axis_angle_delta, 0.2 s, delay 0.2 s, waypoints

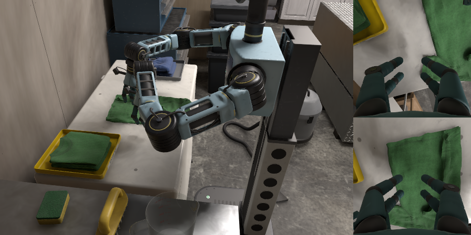R 523 -55 93, 15 0 -99, -12 -99 -2, 36, tips 19 -26 131, 19 26 131, -19 26 131, -19 -26 131. L 431 86 86, 3 0 -100, -36 -93 -1, 35, tips 19 26 131, 19 -25 131, -19 -26 131, -19 26 131. Base. Camera 192 983 764, 10 -80 -59, -99 -13 1

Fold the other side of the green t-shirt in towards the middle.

right position: 4.6 2.8 -1.6; rotation: -0.09 -0.68 0.73 5.7; gripper: 3.5; thumb: 0.0 0.0 0.0; middle: 0.0 0.0 0.0; ring: 0.0 0.0 0.0
left position: -3.5 -0.9 -1.8; rotation: -0.20 0.34 -0.92 1.2; gripper: 3.6; thumb: 0.0 0.0 0.0; index: 0.0 -0.1 0.0; middle: 0.0 0.0 0.0; ring: 0.0 0.0 0.0
base: 0.0 0.0 0.0
